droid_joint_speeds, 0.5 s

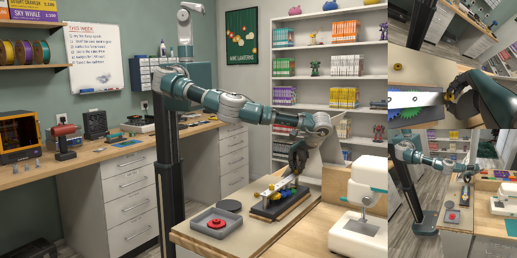R joints 73 6 -87 38 112 -94 -115, 567 19 115, -1 -1 -100, -82 57 0, 11, tips 14 34 123, 24 63 125, 5 58 124, -10 40 59, -21 40 53. Torso joints 838. Base. Camera 990 -1192 550, -59 78 -20, 80 60 -5

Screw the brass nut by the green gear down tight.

[-0.04, 0.69, -0.11, 1.18, -0.30, 1.34, 2.08, 1.00, 0.000, 0.003, 0.000, 0.000, -0.003, 0.000, 0.000, 0.000, 0.000, -0.001, 0.002, -0.003, 0.000, 0.001, -0.002, -0.001, 0.000, 0.000, 0.000]
